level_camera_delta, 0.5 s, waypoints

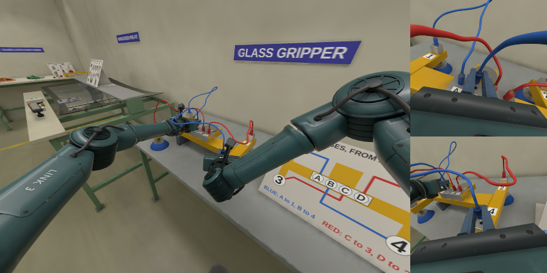R 69 327 416, 17 28 95, 98 1 -18, 15. L -43 328 697, 47 26 84, 87 1 -49, 15. Base. Camera 521, 0 52 85, 100 0 0

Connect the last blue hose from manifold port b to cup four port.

R497509501500500500485 L501511499500500500485 B500500500
